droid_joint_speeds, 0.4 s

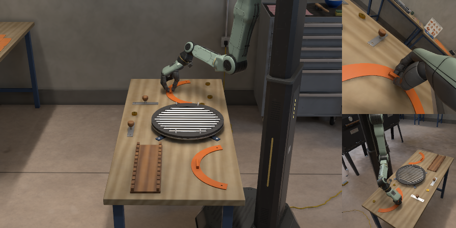R joints 29 4 89 31 -72 -58, 544 -126 25, 0 0 -100, 91 42 0, 6, tips 20 41 149, 31 66 150, 10 66 150, -13 50 69. Torso joints 803. Base. Camera -556 2137 1140, 39 -80 -45, -90 -43 0

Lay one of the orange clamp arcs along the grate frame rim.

[-0.11, -0.07, 0.61, -0.12, -0.42, 0.37, 1.00, 0.001, 0.001, -0.002, 0.000, 0.000, 0.000, 0.000, 0.000, 0.000, 0.000, 0.005, -0.001, 0.000, 0.000, 0.000, 0.000]
